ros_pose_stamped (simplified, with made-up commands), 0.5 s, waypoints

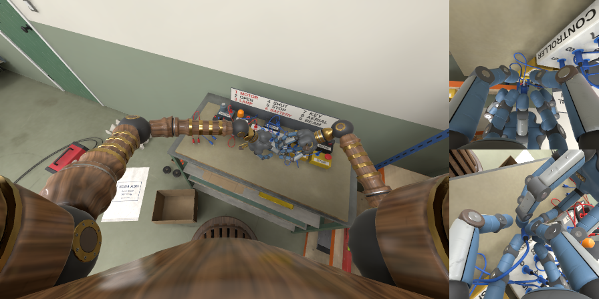R 535 -309 162, 3 72 -69, 100 -2 2, 59, tips 0 -39 179, 15 0 181, 0 40 179, -13 0 180. L 537 -268 151, 0 -70 -71, 71 51 -49, 34, tips 0 26 179, 26 0 179, 0 -27 179, -31 -1 180. Base. Head 0 60. Camera 104 -4 918, 50 0 -87, 0 -100 0
right_pose: {position: {x: 0.5346, y: -0.3090, z: 0.1618}, orientation: {x: -0.654, y: -0.647, z: -0.287, w: 0.267}}
right_gripper: {position: 0.0592}
right_thumb: {thumb_x: 0.0000, thumb_y: -0.0393, thumb_z: 0.1792}
right_index: {index_x: 0.0150, index_y: -0.0001, index_z: 0.1808}
right_middle: {middle_x: -0.0001, middle_y: 0.0395, middle_z: 0.1792}
right_ring: {ring_x: -0.0130, ring_y: -0.0002, ring_z: 0.1801}
left_pose: {position: {x: 0.5367, y: -0.2682, z: 0.1508}, orientation: {x: 0.353, y: 0.855, z: -0.350, w: 0.147}}
left_gripper: {position: 0.0337}
left_thumb: {thumb_x: 0.0000, thumb_y: 0.0263, thumb_z: 0.1787}
left_index: {index_x: 0.0260, index_y: 0.0003, index_z: 0.1787}
left_middle: {middle_x: 0.0002, middle_y: -0.0270, middle_z: 0.1788}
left_ring: {ring_x: -0.0308, ring_y: -0.0007, ring_z: 0.1796}
base: {forward: 0.0000, left: 0.0000, turn_left: 0.000}
head: {pan: -0.001, tilt: 1.047}

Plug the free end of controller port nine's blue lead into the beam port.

right_pose: {position: {x: 0.5346, y: -0.3090, z: 0.1620}, orientation: {x: -0.654, y: -0.647, z: -0.287, w: 0.267}}
right_gripper: {position: 0.0579}
right_thumb: {thumb_x: 0.0000, thumb_y: -0.0386, thumb_z: 0.1784}
right_index: {index_x: 0.0014, index_y: -0.0001, index_z: 0.1733}
right_middle: {middle_x: 0.0000, middle_y: 0.0386, middle_z: 0.1794}
right_ring: {ring_x: 0.0029, ring_y: -0.0001, ring_z: 0.1708}
left_pose: {position: {x: 0.5349, y: -0.2377, z: 0.1813}, orientation: {x: 0.354, y: 0.855, z: -0.350, w: 0.145}}
left_gripper: {position: 0.0340}
left_index: {index_x: 0.0262, index_y: 0.0003, index_z: 0.1788}
left_middle: {middle_x: -0.0003, middle_y: -0.0270, middle_z: 0.1788}
left_ring: {ring_x: -0.0278, ring_y: 0.0003, ring_z: 0.1786}
base: {forward: 0.0000, left: 0.0000, turn_left: -0.001}
head: {pan: 0.001, tilt: 1.048}
